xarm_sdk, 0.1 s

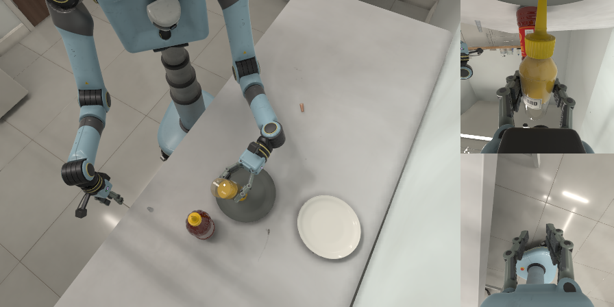R 552 -319 715, 13 0 -99, -41 -91 -6, 34. L 667 88 893, 62 -78 -9, 79 61 8, 52. Camera 857 78 1612, -40 6 -92, 22 97 -3
right.set_servo_cartesian([551.5, -319.3, 715.5, -176.6, -6.9, -24.7])
right.set_gripper_position(282)
left.set_servo_cartesian([666.6, 88.3, 892.7, 138.1, 83.4, 86.3])
left.set_gripper_position(426)

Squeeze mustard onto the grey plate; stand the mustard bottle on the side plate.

right.set_servo_cartesian([551.4, -319.3, 715.6, -176.6, -6.9, -24.7])
left.set_servo_cartesian([666.5, 88.3, 893.3, 137.9, 83.4, 86.0])
left.set_gripper_position(348)
